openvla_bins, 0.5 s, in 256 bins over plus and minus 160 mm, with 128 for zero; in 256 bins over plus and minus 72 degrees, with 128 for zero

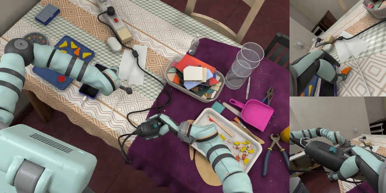R 1 111 1054, -90 41 14, -36 -88 31, 13, tips 11 14 106, 21 47 104, 5 33 91. L -119 -57 1272, -6 43 90, -6 90 -44, 14, tips 13 -21 105, 13 -59 106, 5 -37 63. Base. Camera 1155, 7 -44 -90

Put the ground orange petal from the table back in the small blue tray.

128 128 128 128 128 128 1 128 128 128 128 128 128 128 128 128 127 134 140 128 128 128 46 128 128 128 128 128 128 128 128 128 128 128 128
